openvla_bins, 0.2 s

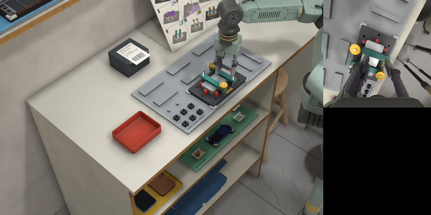R 232 -140 1661, 5 68 73, 91 27 -31, 41. Base. Camera 2080, -5 -68 -73

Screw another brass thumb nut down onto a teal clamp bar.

134 108 145 124 83 80 86 128 128 128
